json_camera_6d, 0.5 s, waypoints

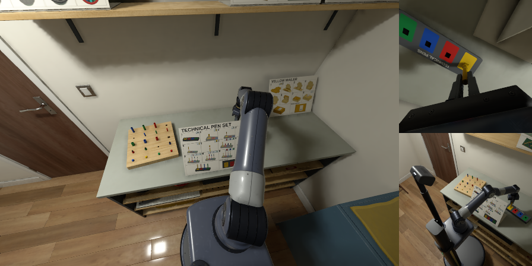R 263 -87 943, 0 65 76, -64 59 -50, 13. Base. Head -9 49. Camera 1598, 0 -65 -76
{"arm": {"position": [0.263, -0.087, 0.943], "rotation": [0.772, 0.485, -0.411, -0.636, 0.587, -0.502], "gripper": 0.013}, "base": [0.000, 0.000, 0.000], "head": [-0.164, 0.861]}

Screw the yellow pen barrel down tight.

{"arm": {"position": [0.264, -0.087, 0.944], "rotation": [0.011, 0.759, -0.651, -1.000, 0.013, -0.002], "gripper": 0.000}, "base": [0.000, 0.000, 0.000], "head": [-0.163, 0.861]}
